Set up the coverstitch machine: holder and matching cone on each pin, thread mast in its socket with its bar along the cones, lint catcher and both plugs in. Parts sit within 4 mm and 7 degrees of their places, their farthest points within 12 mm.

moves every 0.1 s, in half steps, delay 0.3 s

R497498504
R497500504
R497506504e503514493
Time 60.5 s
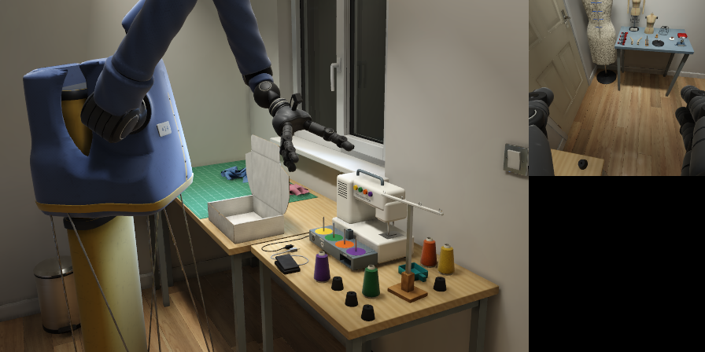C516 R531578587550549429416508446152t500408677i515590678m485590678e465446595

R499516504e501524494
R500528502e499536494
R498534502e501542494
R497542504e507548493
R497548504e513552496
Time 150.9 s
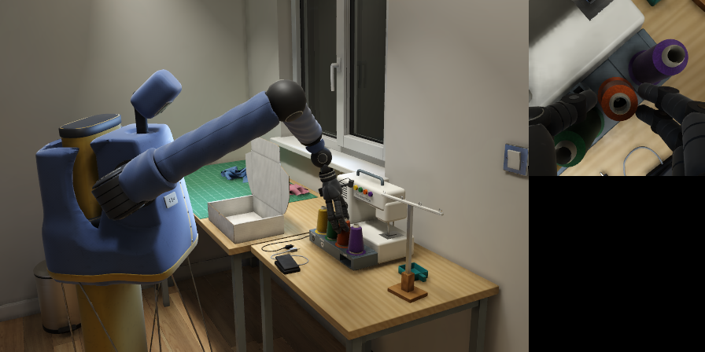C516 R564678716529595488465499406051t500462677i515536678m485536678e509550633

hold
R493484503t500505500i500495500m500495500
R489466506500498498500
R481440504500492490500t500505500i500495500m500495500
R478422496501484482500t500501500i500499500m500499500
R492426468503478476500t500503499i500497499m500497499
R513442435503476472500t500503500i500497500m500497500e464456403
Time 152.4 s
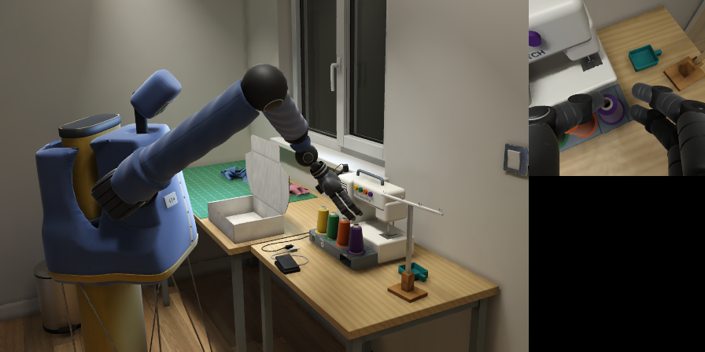C516 R572655688565575509503510401031t500473676i515527678m485526677e492538583

R530488420503478474500e443570356
R534488421503476476500e439586356
R535490417503476476500e432596358
R539488414505476473500e425604365
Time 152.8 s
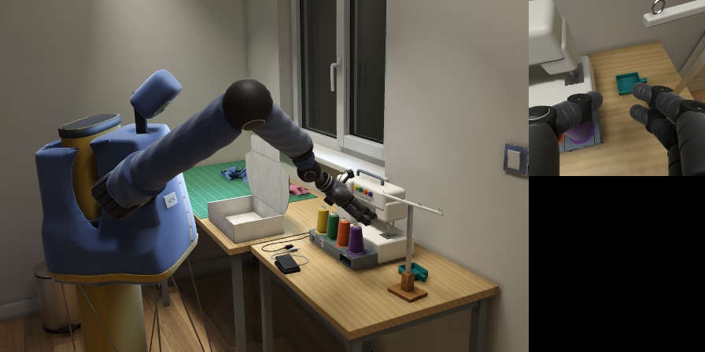C516 R579652669575562522521509403035t500471677i515528678m485528678e480547555

R542488412506474471500e423606381
R544488413503474472500
R539490424503478474500
R528494448504484480500
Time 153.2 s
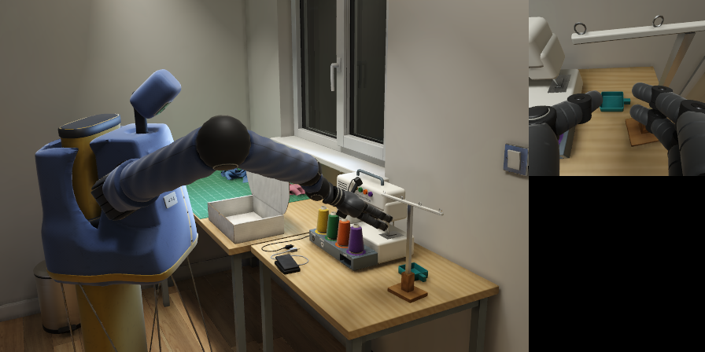C516 R587650651580547537539506408035t500470677i515528678m485528678e466566529

R518496473502490488500
R507496493
R502496500500498498500
hold
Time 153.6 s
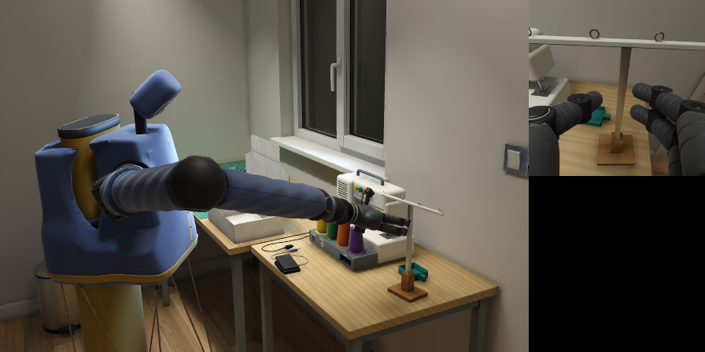C516 R595648637581534549552500414035t500470677i515528678m485528678e457578518

hold
hold
hold
R499496506
